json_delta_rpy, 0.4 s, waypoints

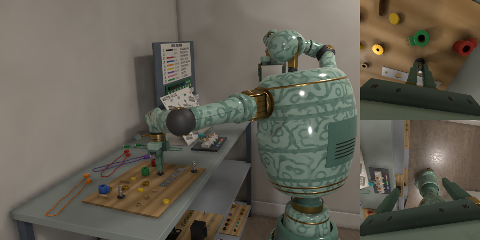R 408 -236 332, 0 0 -100, -57 -82 0, 110. L 352 497 45, 1 0 -100, 61 -80 1, 13. Base. Camera -752 1056 537, 83 -51 -23, -53 -85 -6

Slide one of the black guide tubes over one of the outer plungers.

{"right": {"position": {"x": 0.3, "y": -0.3, "z": -0.1}}, "left": {"position": {"x": 7.0, "y": -14.4, "z": 31.8}, "rotation": {"roll": -0.2, "pitch": 0.2, "yaw": -0.4}, "grip": 0.00}, "base": {"forward": -0.2, "left": 0.0, "turn_left": 0.0}}
